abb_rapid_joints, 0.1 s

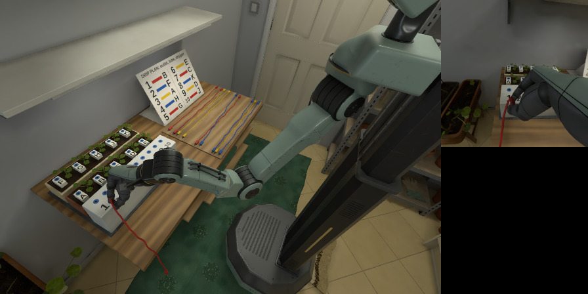R joints -53 35 100 -27 -96 70, 557 510 1005, 17 47 -87, 94 -34 0, 2, tips 18 40 149, 22 68 151, 8 54 77, -13 51 68. Torso joints 571. Base. Camera 159 675 1613, 27 -64 -72, -88 -47 9
MoveAbsJ [-53.4,35.4,100.5,-27.5,-96.1,70.2], vmax, fine, tool0;
g_MoveTo 1.6;
Set_thumb [17.8,40.2,148.8];
Set_index [21.6,67.9,150.9];
Set_middle [8.2,53.9,76.9];
Set_ring [-13.5,50.8,68.4];
Set_torso [570.7];
Set_base [0.0,0.0,0.0];

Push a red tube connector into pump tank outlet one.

g_MoveTo 0.0;
Set_thumb [19.9,49.2,146.6];
Set_index [22.9,58.8,147.9];
Set_middle [8.2,53.9,77.1];
Set_ring [-13.5,51.0,68.3];
Set_base [0.2,0.0,0.0];
